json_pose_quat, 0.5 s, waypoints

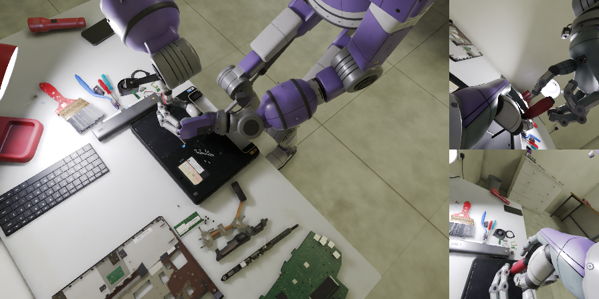R 416 -78 161, 2 2 -100, -45 -89 -3, 38, tips 15 20 124, 24 73 125, 6 74 125, -10 40 66. L 425 -82 106, 21 -98 -2, -98 -21 -5, 11, tips 16 -28 125, 21 -55 125, 4 -55 125, -9 -35 99. Base. Camera 655 340 788, -35 -30 -89, -76 65 8
{"right": {"position": [0.416, -0.078, 0.161], "rotation": [0.014, -0.972, 0.233, -0.009], "gripper": 0.038, "thumb": [0.015, 0.020, 0.124], "index": [0.024, 0.073, 0.125], "middle": [0.006, 0.074, 0.125], "ring": [-0.010, 0.040, 0.066]}, "left": {"position": [0.425, -0.082, 0.106], "rotation": [0.427, 0.544, -0.461, 0.556], "gripper": 0.011, "thumb": [0.016, -0.028, 0.125], "index": [0.021, -0.055, 0.125], "middle": [0.004, -0.055, 0.125], "ring": [-0.009, -0.035, 0.099]}, "base": [0.000, 0.000, 0.000]}

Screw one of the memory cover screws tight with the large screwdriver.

{"right": {"position": [0.413, -0.076, 0.159], "gripper": 0.017, "thumb": [0.015, 0.032, 0.124], "index": [0.024, 0.062, 0.125], "middle": [0.006, 0.061, 0.125], "ring": [-0.010, 0.041, 0.066]}, "left": {"gripper": 0.010, "thumb": [0.016, -0.029, 0.125], "index": [0.021, -0.055, 0.126], "ring": [-0.009, -0.034, 0.099]}}
